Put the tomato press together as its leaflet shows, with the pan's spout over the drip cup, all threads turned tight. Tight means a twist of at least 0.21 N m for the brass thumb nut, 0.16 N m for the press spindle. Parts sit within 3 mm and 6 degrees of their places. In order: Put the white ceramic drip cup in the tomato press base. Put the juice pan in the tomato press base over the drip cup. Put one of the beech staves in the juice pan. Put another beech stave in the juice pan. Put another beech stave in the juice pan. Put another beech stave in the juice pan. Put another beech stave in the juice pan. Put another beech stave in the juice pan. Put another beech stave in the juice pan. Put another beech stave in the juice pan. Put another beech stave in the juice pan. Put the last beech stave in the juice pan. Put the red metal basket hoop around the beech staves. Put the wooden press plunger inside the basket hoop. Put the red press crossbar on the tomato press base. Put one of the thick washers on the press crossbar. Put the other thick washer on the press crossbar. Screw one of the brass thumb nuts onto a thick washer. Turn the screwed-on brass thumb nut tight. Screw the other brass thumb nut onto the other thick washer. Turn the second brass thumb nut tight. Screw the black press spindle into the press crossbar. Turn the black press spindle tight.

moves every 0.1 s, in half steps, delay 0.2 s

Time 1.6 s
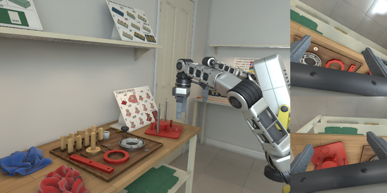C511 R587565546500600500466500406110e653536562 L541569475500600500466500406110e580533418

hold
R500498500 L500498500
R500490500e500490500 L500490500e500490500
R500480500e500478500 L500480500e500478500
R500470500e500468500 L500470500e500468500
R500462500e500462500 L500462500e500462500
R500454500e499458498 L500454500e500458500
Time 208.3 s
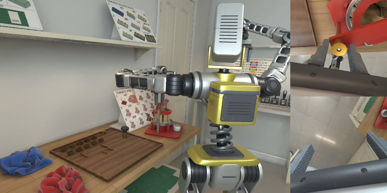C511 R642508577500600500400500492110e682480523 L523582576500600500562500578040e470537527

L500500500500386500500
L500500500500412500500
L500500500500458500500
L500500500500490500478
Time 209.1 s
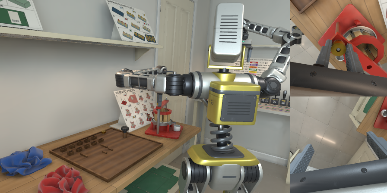C511 R642508577500600500400500492110e682480523 L523582575500600500483500599029e470537527

L500500500500550500500
L500500500500580500500
L500500500500600500500
L500500500500610500500e501494502
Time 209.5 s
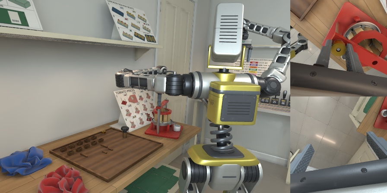C511 R642508577500600500400500492110e682480523 L523582576500600501518499598029e470537527

L500500500500614500500
L499500498500614500500
L499500498500614500500
L499500498501614502500
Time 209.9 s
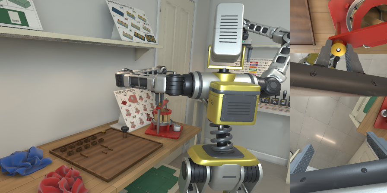C511 R642508577500600500400500492110e682480523 L523582576500600500586499551029e470537527

L498500497501614502500
L498500497498614501500
L496500498498612501500e501494502
L497500499500612500500
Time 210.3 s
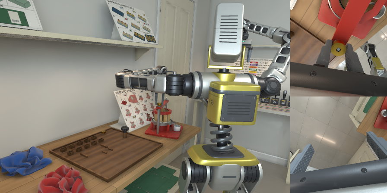C511 R642508577500600500400500492110e682480523 L523582576500600500595500468028e470538527

L497500499501614502500
L497500499500614500500
L497500499500614500500
L497500499501614502500
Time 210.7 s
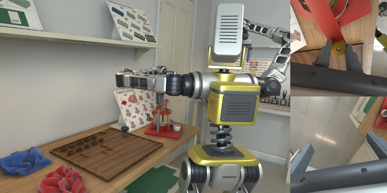C511 R642508577500600500400500492110e682480523 L523582575500600500537500407027e470538527

L497500499501612502500
L497500499500612500500e500494500
L497500499500614500500
L497500499500614500500
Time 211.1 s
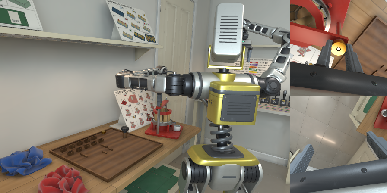C511 R642508577500600500400500492110e682480523 L523582575500600500454500411027e470538527

L497500499500614500500
L497500499500614500500
L497500499500612500500
L497500499500612500500
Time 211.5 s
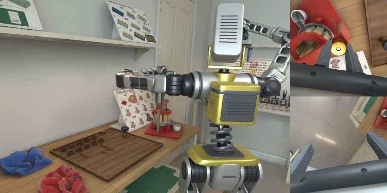C511 R642508577500600500400500492110e682480523 L523582575500600500401500489027e470538527

L497500499500614500500e499498498
L497500499500588500500
L497500499500542500500
hold
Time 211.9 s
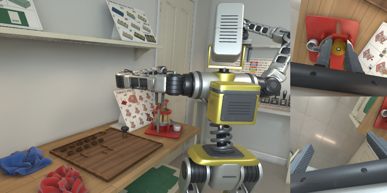C511 R642508577500600500400500492110e682479523 L523582575500600500417500556027e470538527

hold
L497500499500500500512
hold
hold
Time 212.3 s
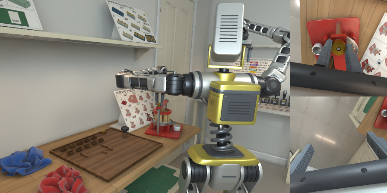C511 R642508577500600500400500492110e682479523 L523582575500600500419500558038e470538527

hold
L501500502500492500500
L500500500500464500500
L500500500500434500500
